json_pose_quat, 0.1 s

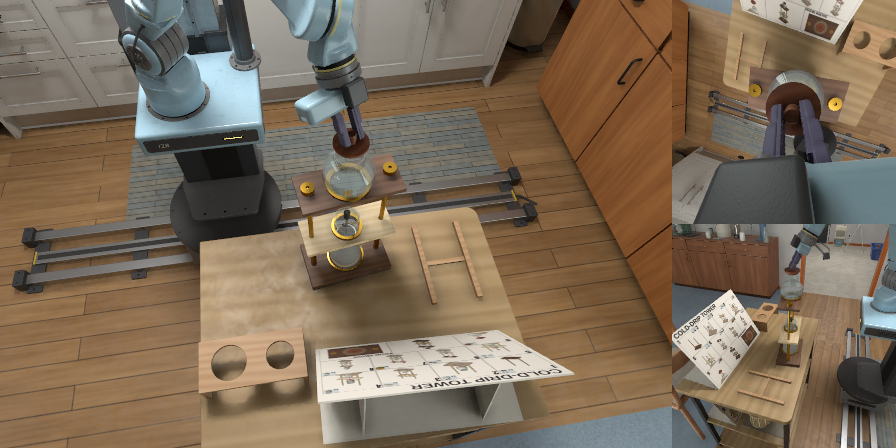R 519 384 1182, 41 22 -89, 47 -88 -1, 16. Base. Camera 1002 275 1742, -49 8 -87, 15 99 0
{"arm": {"position": [0.519, 0.384, 1.182], "rotation": [0.060, -0.942, -0.235, -0.231], "gripper": 0.016}, "base": [0.000, 0.000, 0.000]}

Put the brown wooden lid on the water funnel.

{"arm": {"position": [0.518, 0.385, 1.180], "gripper": 0.009}}
